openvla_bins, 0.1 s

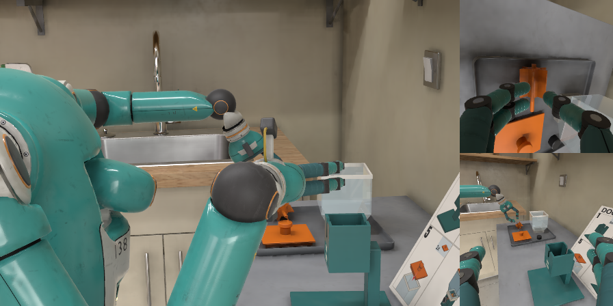R 80 33 969, 27 -5 96, 96 -3 -28, 126, tips 0 -75 146, 12 74 147, -12 74 147. L 97 80 1628, 51 82 27, 85 -52 -2, 16, tips 0 17 146, 12 -16 147, -12 -16 147. Base. Camera 529, -2 -97 -22

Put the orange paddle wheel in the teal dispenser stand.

128 128 128 128 128 128 255 128 128 128 128 128 128 128 128 128 130 133 129 128 129 128 32 128 128 128 128 128 128 128 128 128 128 128 128
